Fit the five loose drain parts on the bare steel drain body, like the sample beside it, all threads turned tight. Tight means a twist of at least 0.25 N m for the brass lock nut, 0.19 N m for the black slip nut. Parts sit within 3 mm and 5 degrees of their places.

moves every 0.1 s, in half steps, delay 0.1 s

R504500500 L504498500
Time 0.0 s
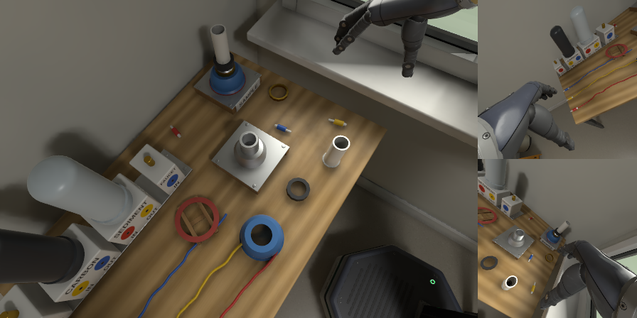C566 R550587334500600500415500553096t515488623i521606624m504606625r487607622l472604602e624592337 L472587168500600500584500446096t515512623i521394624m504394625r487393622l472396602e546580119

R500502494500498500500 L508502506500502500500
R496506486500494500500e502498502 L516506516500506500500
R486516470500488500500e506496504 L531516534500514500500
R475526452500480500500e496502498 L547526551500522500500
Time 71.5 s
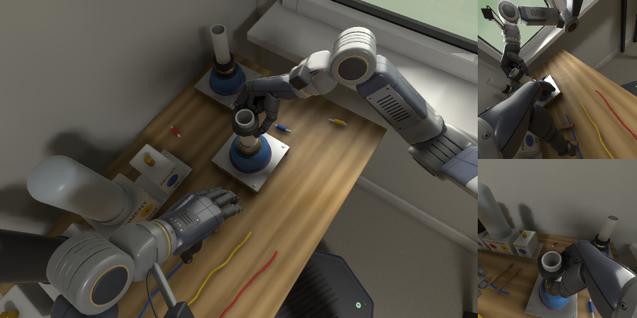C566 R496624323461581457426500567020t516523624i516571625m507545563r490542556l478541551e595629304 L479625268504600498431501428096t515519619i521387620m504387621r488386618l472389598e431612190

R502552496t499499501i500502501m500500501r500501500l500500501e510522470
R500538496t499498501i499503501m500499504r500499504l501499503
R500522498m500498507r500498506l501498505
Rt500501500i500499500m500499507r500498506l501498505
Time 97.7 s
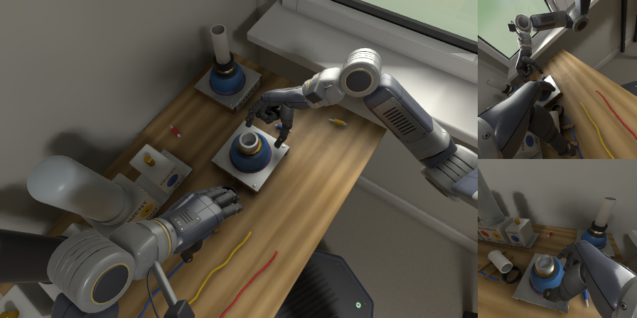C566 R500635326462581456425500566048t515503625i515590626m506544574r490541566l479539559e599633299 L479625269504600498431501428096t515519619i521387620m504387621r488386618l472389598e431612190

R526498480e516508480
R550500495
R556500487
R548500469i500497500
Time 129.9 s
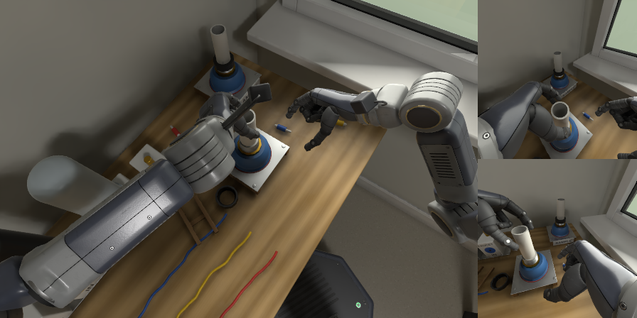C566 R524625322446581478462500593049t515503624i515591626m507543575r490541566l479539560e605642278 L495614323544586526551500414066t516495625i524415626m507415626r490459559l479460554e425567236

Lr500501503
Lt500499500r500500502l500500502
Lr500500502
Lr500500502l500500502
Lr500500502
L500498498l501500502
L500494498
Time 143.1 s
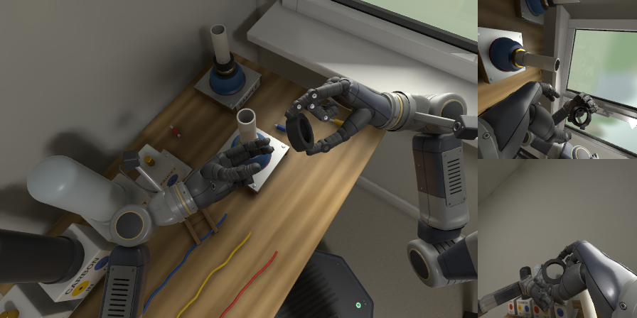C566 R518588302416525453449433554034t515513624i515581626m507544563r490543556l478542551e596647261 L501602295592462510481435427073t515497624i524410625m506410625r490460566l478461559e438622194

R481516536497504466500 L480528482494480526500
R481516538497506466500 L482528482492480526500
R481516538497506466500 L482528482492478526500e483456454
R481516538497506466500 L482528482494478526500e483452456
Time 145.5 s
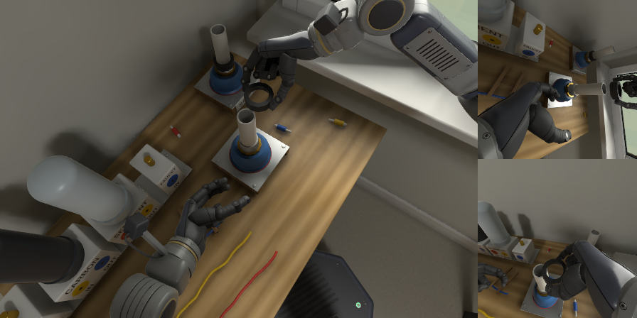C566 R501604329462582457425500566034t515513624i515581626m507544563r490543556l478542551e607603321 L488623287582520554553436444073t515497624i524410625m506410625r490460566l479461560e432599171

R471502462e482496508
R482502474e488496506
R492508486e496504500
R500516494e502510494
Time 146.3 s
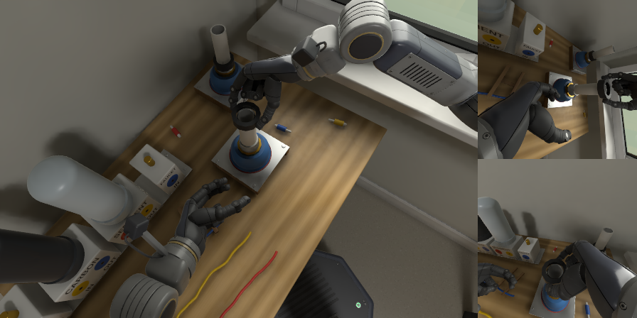C566 R496609323462582457425500566034t515513624i515581626m507544563r490543556l478542551e605605321 L488623287582520554553436444073t515497624i524410625m506410625r490460566l479461560e432599171

hold
hold
hold
hold
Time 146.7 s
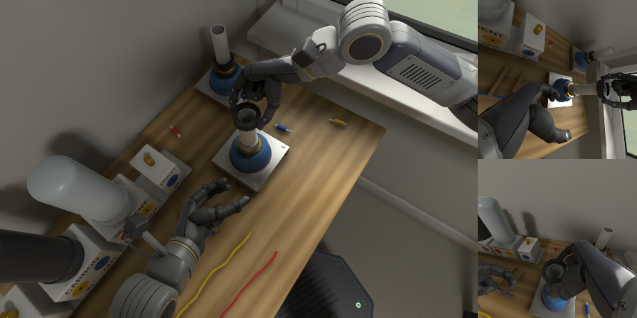C566 R496609323462582457425500566034t514513624i515581626m507544563r490543556l478542551e605605321 L488623287582520554553436444073t515497624i524410625m506410625r490460566l479461560e432599171

R500502500
R500504500
R500508500
R502510498t502511499
R502512498
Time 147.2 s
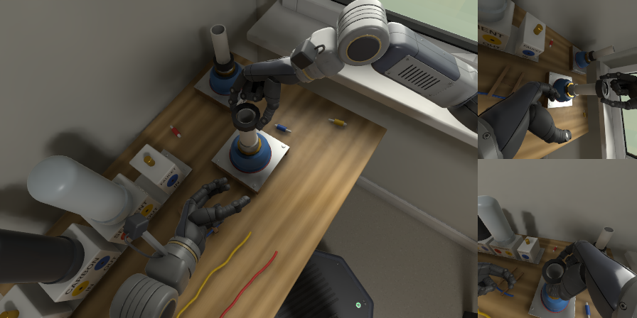C566 R496610323462582457425500566034t514513624i515581626m507544563r490543556l478542551e605606321 L488623287582520554553436444073t515497624i524410625m506410625r490460566l479461560e432599171

R502512498
R502508500
hold
R502500498
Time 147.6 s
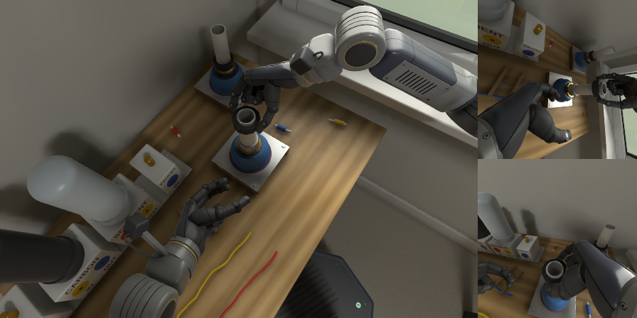C566 R496613323462582457425500566034t515513624i515581626m507544563r490543556l478542551e605608319 L488623287582520554553436444073t515497624i524410625m506410625r490460566l479461560e432599171

hold
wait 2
R502510498
R502522498
R502538498
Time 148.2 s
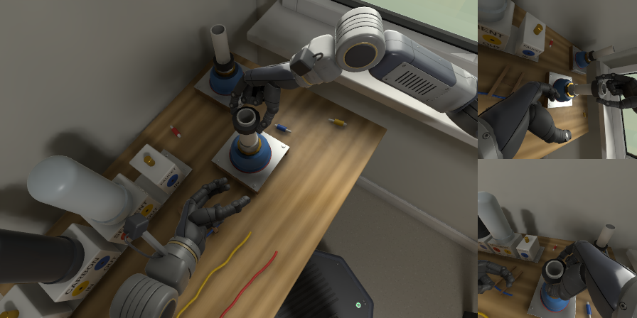C566 R496615323462582457425500566034t515513624i515581626m507544563r490543556l478542551e606610318 L488623287582520554553436444073t515497624i524410625m506410625r490460566l479461560e432599171

R502552500e510528480
R502558500e510528478
R502554498e508528478
R502542498
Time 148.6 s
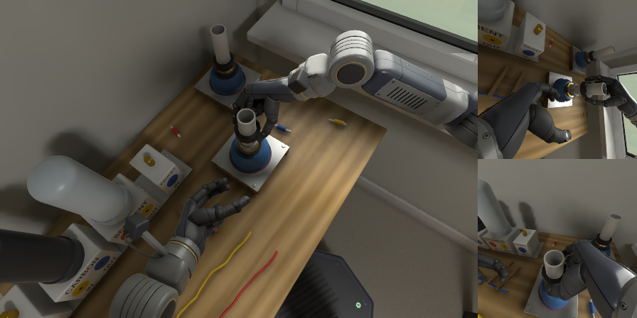C566 R496626323462582457425500566034t515513624i515581626m507544563r490543556l478542551e608616313 L488623287582520554553436444073t515497624i524410625m506410625r490460566l479461560e432599171

R502530498
R502520498
R502516498
hold
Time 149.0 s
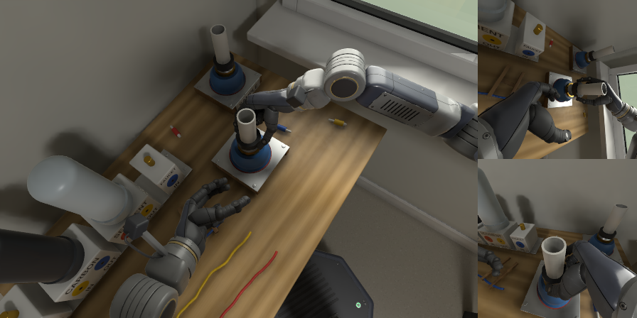C566 R496632323462582457425500566034t515513624i515581626m507544563r490543556l478542551e608619311 L488623287582520554553436444073t515497624i524410625m506410625r490460566l479461560e432599171

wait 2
Rt499506500i500494500
R500502498t500501500i500501500
Rt500498500i500502500
Rt500497500i500503500
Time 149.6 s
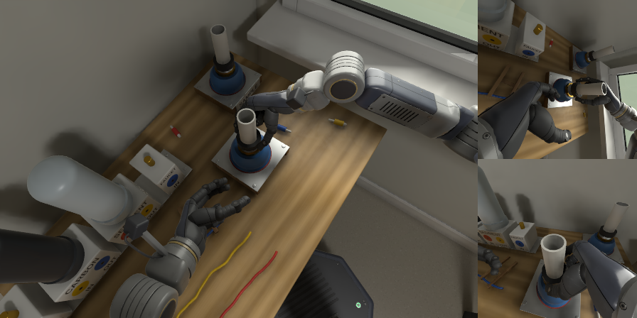C566 R496633323462582457425500566036t516512625i515582626m507544563r490543556l478542551e608619311 L488623287582520554553436444073t515497624i524410625m506410625r490460566l479461560e432599171

Rt500496500i500503500
Rt500492500i500507500m500499503r500499502l500499501
Rm500500506r500496504l500500503
Rm500499507r500499505l500499503
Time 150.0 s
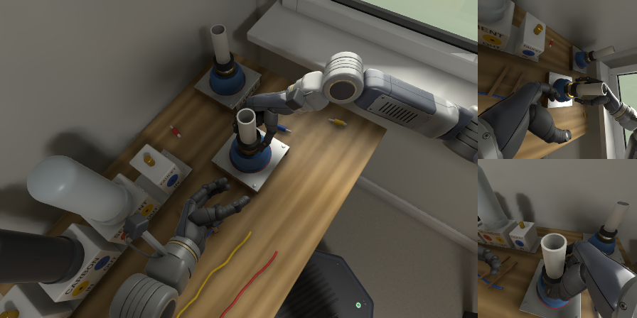C566 R496633323462582457425500566042t516508625i515586626m507544564r490543556l478542551e608619311 L488623287582520554553436444073t515497624i524410625m506410625r490460566l479461560e432599171

Rm500500506r500499503l501498506
Rt499500500m500500505r500500506
Rl500500503
Rm500500502r500499504l500500502
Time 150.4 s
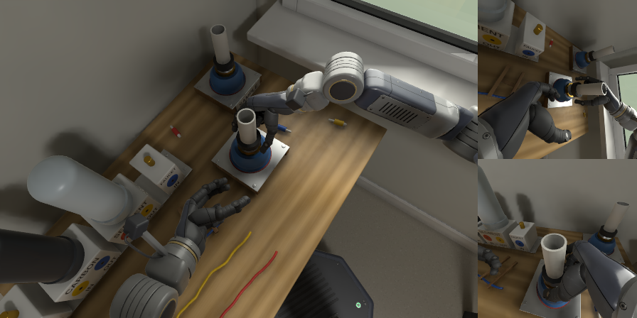C566 R496633323462582457425500566049t516503625i515590626m507543572r490541562l479539557e608619311 L488623287582520554553436444073t515497624i524410625m506410625r490460566l479461560e432599171

hold
hold
R516498492
R532496488
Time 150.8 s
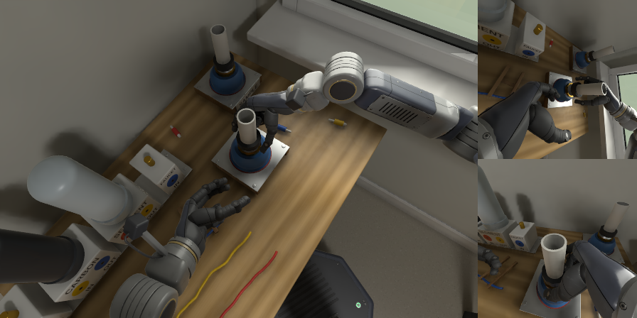C566 R497633322462582457425500566048t515503625i515590626m507543574r490540566l478539559e609619310 L488623287582520554553436444073t515497624i524410625m506410625r490460566l479461560e432599171

R546496493
R554498499
R554498487i500492501e540506471
R548498467i501488501e536508469 L504498498
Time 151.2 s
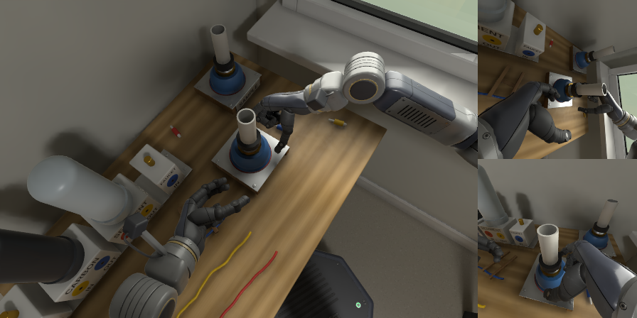C566 R506633323461582457426499567053t515503625i514599624m507543574r490540566l478539559e614621306 L487623287582520554553436444073t515497624i524410625m506410625r490460566l479461560e432599171

R531500450498496500500i502487501e526512470
R517500444i504486502
R517500466i505487502
R522500512i503496501
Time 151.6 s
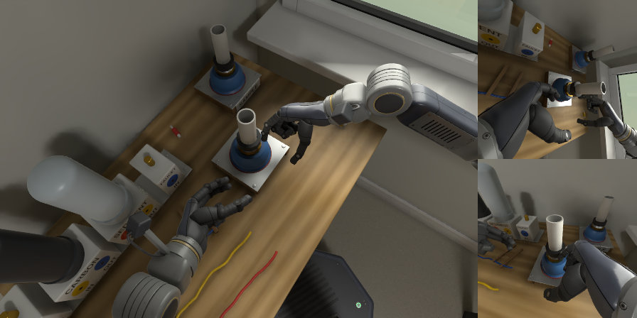C566 R513633314461581457425499567046t515503625i515586625m507543574r490540566l478539559e621624298 L488623287582520554553436444073t515497624i524410625m506410625r490460566l479461560e432599171

R501500554i500504500
R467500574i499506500e467472556
R431500549e445472565
R414500507i499503500e437482553
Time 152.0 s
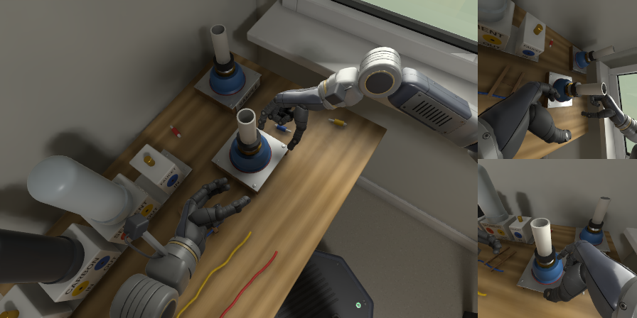C566 R507633326462581456424500565048t515503625i515589626m507543574r490540566l478539559e616619306 L488623287582520554553436444073t515497624i524410625m506410625r490460566l479461560e432599171

R442498475
R487498464
R526498478
R548500493i501498500
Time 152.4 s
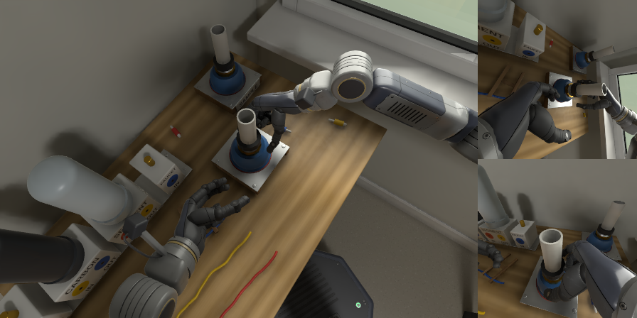C566 R502633322462581456425500566052t515503625i514597625m507543574r490540566l478539559e613620308 L487623287582520554553436444073t515497624i524410625m506410625r490460566l479461560e432599171

R554500485i501492501
R548500467i501489501
R531498450i503487501e528512470
R519498444i504486502e520508476
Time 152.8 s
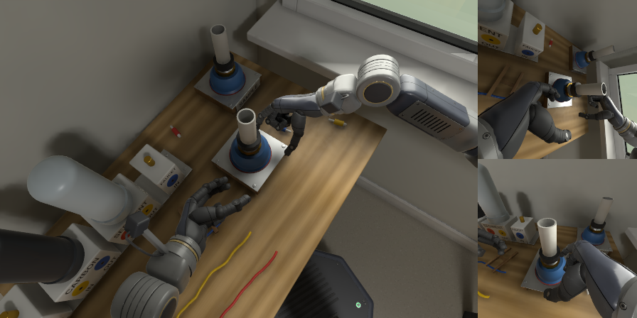C566 R511633320461581457426499567052t515503625i511597624m507543574r490540566l478539559e619622302 L488623287582520554553436444073t515497624i524410625m506410625r490460566l479461560e432599171

R519500464i505487502e518504482
R522502510i504494501
R501502554i500503500
R465500575i499506500
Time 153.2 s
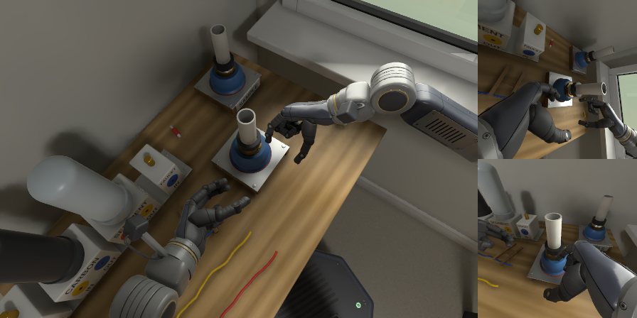C566 R515633317461581457425500566045t515503625i517583626m507543574r490540566l478539559e623623297 L488623286582520554553436444073t515497624i524410625m506410625r490460566l479461560e432599171

R429500547i498506500
R414498507e437480555
R444498477
R487498464
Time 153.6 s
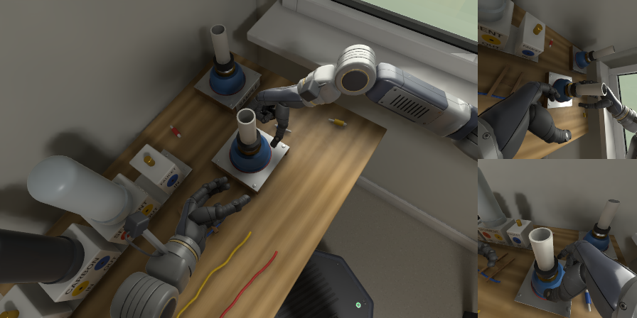C566 R500633326462581456424500565048t515503625i515590626m507543574r490540566l478539559e612619309 L488623287582520554553436444073t515497624i524410625m506410625r490460566l479461560e432599171

R528498476
R550500493
R554500485
R546498467i501489501e536510467
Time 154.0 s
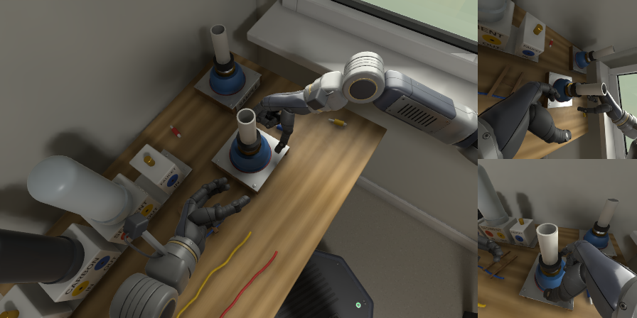C566 R507633322461581457425500567053t515503625i513599624m507543574r490540566l478539559e617621304 L488623287582520554553436444073t515497624i524410625m506410625r490460566l479461560e432599171

R531498450i503487501e528510470
R519500444i505487502e520510474
R519500464i506487502
R522500508
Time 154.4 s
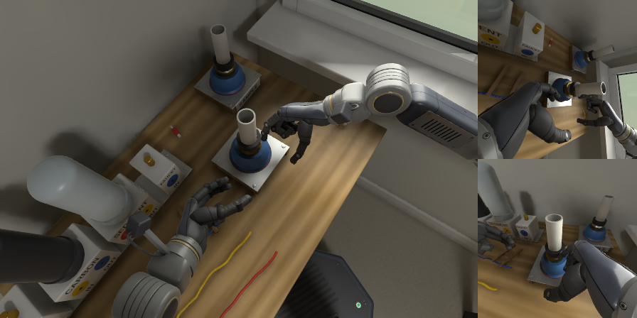C566 R514633314461581457425499566046t515503625i516585626m507543574r490540566l478539559e622623297 L488623287582520554553436444073t515497624i524410625m506410625r490460566l479461560e432599171

R501500552i500502500
R467500574i498506500
R431500549e443476565
R414500507e437480557
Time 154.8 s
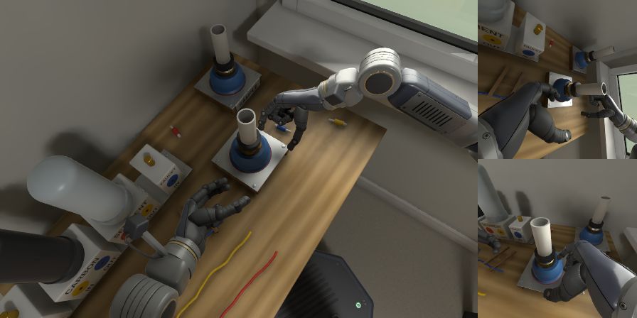C566 R507633326462581456424500565048t515503625i515589626m507543574r490540566l478539559e616619306 L488623287582520554553436444073t515497624i524410625m506410625r490460566l479461560e432599171

R444498477
R487498464
R526498476
R548500491
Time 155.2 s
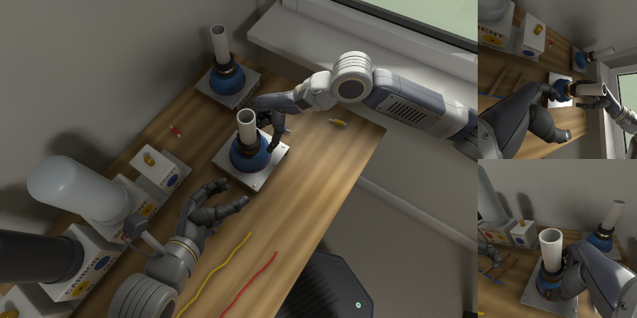C566 R502633322462581456425500566052t515503625i514597625m507543574r490540566l478539559e613619308 L487623287582520554553436444073t515497624i524410625m506410625r490460566l479461560e432599171

R554500485
R548500467i501489501
R531500450i503487502e528510468
R519500444i504486502e520508474
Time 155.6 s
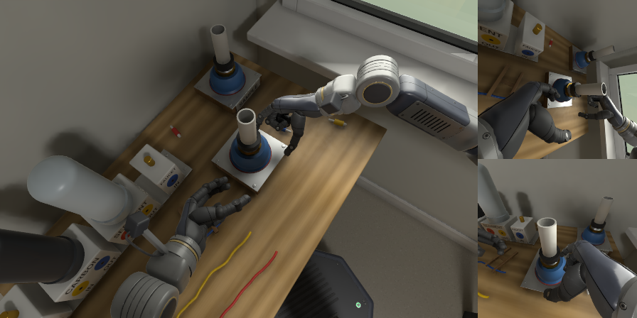C566 R512633319460582458426499568052t515503625i511597624m507543574r490540566l478539559e621622300 L488623287582520554553436444073t515497624i524410625m506410625r490460566l479461560e432599171

R519500464i506486502e518504480
R522500504e516498492
R501500552i500503500e494484526
R465500575i498506500e465476555
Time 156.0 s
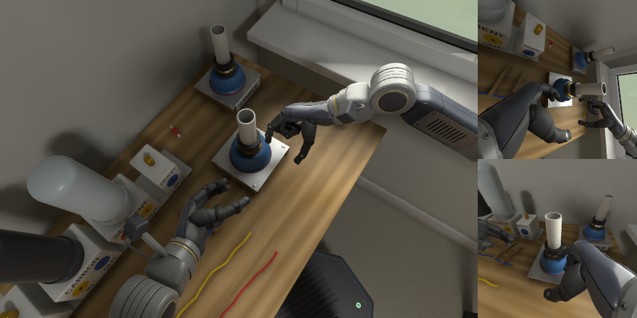C566 R514633319461581456425500566045t515503625i517584626m507543574r490540566l478539559e623621299 L488623286582520554553436444073t515497624i524410625m506410625r490460566l479461560e432599171

R429500549e441476565
R414500511i499503500
R442498493
R480496492
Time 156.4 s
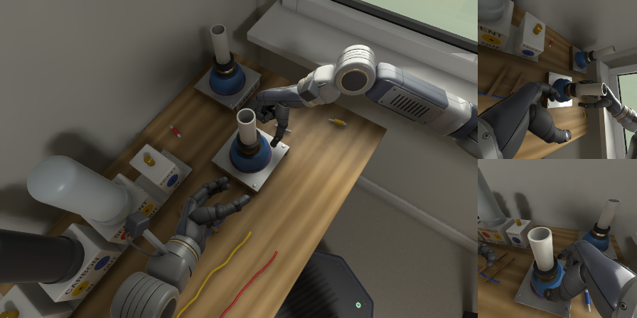C566 R500634326462581456424501565048t515503625i515590626m507543574r490540566l478539559e611617311 L487623287582520554553436444073t515497624i524410625m506410625r490460566l479461560e432599171

hold
hold
hold
hold
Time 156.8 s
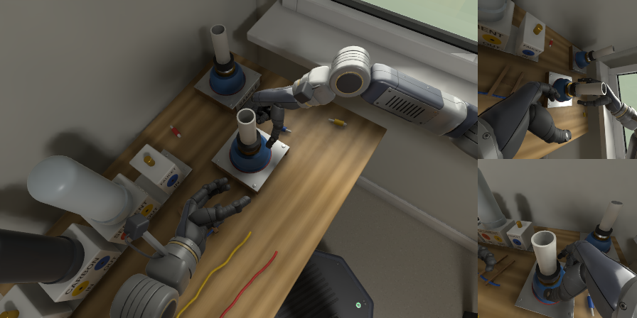C566 R499633326462581456425500566048t515503625i515590626m507543574r490540566l478539559e611618311 L488623287582520554553436444073t515497624i524410625m506410625r490460566l479461560e432599171

R504500480
R509500466
R528500478
R546500493i501498500
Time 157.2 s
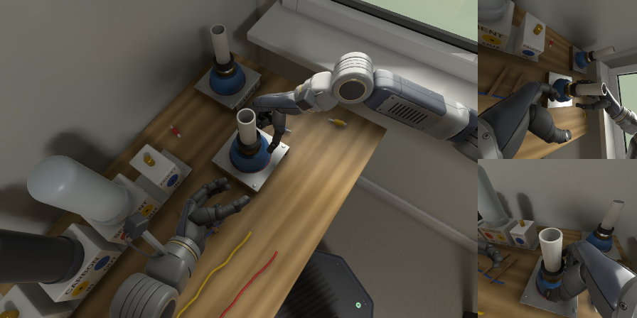C566 R502634322461581457425500566052t515503625i514597625m507543574r490540566l478539559e613619308 L488623287582520554553436444073t515497624i524410625m506410625r490460566l479461560e432599171

R552500487i501492501e540506471
R548500467i501489501e538506467
R533498449i502486502e528510470
R521498444i504485502
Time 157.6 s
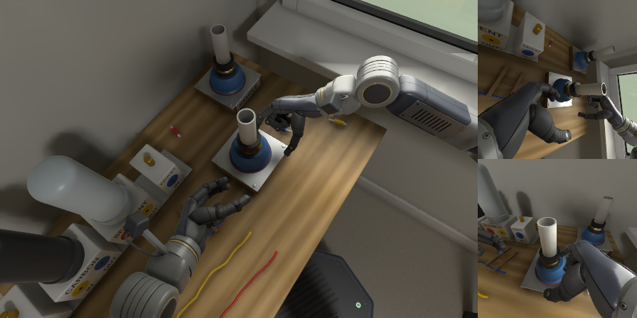C566 R512633319460582458426499568052t515503625i511597624m507543574r490540566l478539559e621621300 L488623287582520554553436444073t515497624i524410625m506410625r490460566l479461560e432599171

R519500466i506485502
R522502508i504494500
R499502552i500503500
R465500575i498507500e465474557
